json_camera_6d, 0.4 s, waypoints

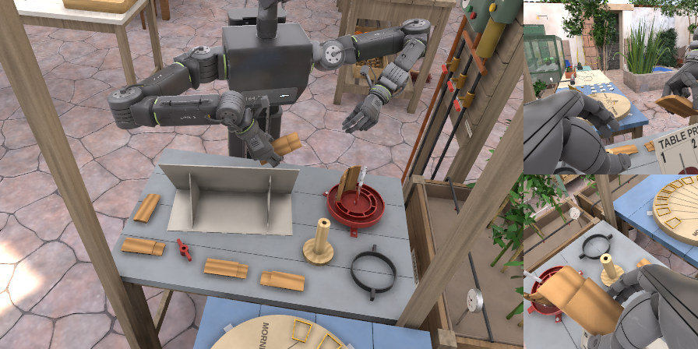R 39 -70 1147, 42 7 91, 34 92 -22, 42, tips 13 12 104, 20 66 105, 4 66 105, -8 36 47, -18 35 42. L 247 -143 1172, -70 58 40, 8 -50 86, 29, tips 13 -19 105, 20 -60 105, 5 -60 105, -8 -34 56, -18 -33 50. Base. Camera 1837, 3 -72 -69
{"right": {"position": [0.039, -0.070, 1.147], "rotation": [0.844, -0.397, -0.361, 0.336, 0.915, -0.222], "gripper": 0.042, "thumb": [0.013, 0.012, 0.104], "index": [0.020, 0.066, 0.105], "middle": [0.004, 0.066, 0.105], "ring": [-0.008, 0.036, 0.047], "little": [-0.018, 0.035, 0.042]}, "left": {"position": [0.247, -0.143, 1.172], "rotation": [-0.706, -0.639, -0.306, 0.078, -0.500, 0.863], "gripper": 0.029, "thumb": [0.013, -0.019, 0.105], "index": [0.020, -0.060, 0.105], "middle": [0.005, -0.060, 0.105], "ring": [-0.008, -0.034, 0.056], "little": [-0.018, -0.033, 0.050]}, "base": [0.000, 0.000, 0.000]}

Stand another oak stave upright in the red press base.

{"right": {"position": [0.088, -0.116, 1.184], "rotation": [0.812, -0.323, -0.486, 0.373, 0.928, 0.009], "gripper": 0.027, "thumb": [0.014, 0.032, 0.101], "index": [0.019, 0.057, 0.104], "middle": [0.005, 0.055, 0.103], "ring": [-0.009, 0.036, 0.046], "little": [-0.018, 0.035, 0.042]}, "left": {"position": [0.205, -0.150, 1.150], "rotation": [-0.520, -0.846, -0.117, 0.329, -0.325, 0.887], "gripper": 0.028, "thumb": [0.013, -0.019, 0.105], "index": [0.020, -0.060, 0.105], "middle": [0.005, -0.060, 0.105], "ring": [-0.008, -0.034, 0.056], "little": [-0.018, -0.033, 0.049]}, "base": [0.000, 0.000, 0.000]}
